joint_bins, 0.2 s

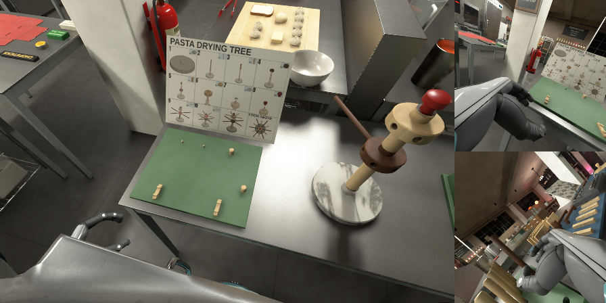R joints -5 45 6 43 12 46 127, 405 -632 119, 90 44 0, 44 -90 1, 14, tips 18 27 107, 17 67 108, 6 44 74. L joints -43 69 -42 113 89 60 30, 202 324 61, 60 -62 -50, -71 -70 1, 54, tips 15 -12 124, 21 -81 125, 4 -81 125. Torso joints 388. Base. Camera 113 19 635, 56 16 -81, 27 -96 0

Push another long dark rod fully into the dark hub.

134 126 126 129 127 124 126 37 128 128 128 128 128 128 128 128 128 128 128 128 128 128 128 128 143 128 128 128 128 128 128 128 128 128 128 128 128 128
